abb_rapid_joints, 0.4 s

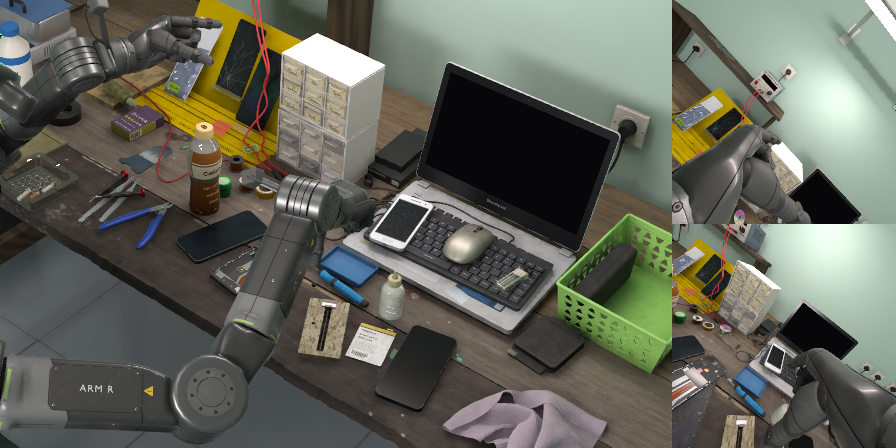R joints 86 3 -60 72 61 -62 12, 603 151 172, 10 22 -97, 61 75 23, 72, tips 15 -12 123, 16 106 124, 6 43 74, -10 40 66, -21 39 60. L joints 2 52 44 143 23 -74 124, 434 463 328, 98 -18 -8, -18 -98 1, 72, tips 15 12 123, 16 -105 124, 6 -43 74, -10 -40 66, -21 -39 60. Torso joints 180. Camera 329 -1141 1264, 16 76 -63, 99 -15 7
T_ROB_R: MoveAbsJ [86.1,2.7,-60.0,72.3,60.9,-62.2,11.5], vmax, fine, tool0;
T_ROB_R: g_MoveTo 71.7;
T_ROB_R: Set_thumb [15.1,-12.3,123.0];
T_ROB_R: Set_index [15.5,105.5,123.8];
T_ROB_R: Set_middle [5.9,43.4,74.0];
T_ROB_R: Set_ring [-10.1,39.8,66.3];
T_ROB_R: Set_little [-21.4,38.8,59.6];
T_ROB_L: MoveAbsJ [1.8,51.5,43.7,143.1,23.5,-74.3,123.8], vmax, fine, tool0;
T_ROB_L: g_MoveTo 71.7;
T_ROB_L: Set_thumb [15.1,12.3,123.0];
T_ROB_L: Set_index [15.6,-105.5,123.8];
T_ROB_L: Set_middle [5.9,-43.3,74.0];
T_ROB_L: Set_ring [-10.2,-40.2,66.4];
T_ROB_L: Set_little [-21.4,-39.2,59.5];
Set_torso [180.5];

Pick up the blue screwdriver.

T_ROB_R: MoveAbsJ [88.7,1.2,-60.6,67.5,67.9,-68.3,24.3], vmax, fine, tool0;
T_ROB_R: g_MoveTo 71.6;
T_ROB_R: Set_thumb [14.9,-12.0,123.1];
T_ROB_R: Set_index [15.7,105.6,124.2];
T_ROB_R: Set_ring [-10.2,40.0,66.2];
T_ROB_R: Set_little [-21.2,38.8,59.5];
T_ROB_L: g_MoveTo 71.5;
T_ROB_L: Set_thumb [15.0,11.9,123.1];
T_ROB_L: Set_index [15.7,-105.6,124.2];
T_ROB_L: Set_middle [5.9,-43.3,73.9];
T_ROB_L: Set_ring [-10.2,-40.2,66.2];
T_ROB_L: Set_little [-21.2,-39.3,59.5];
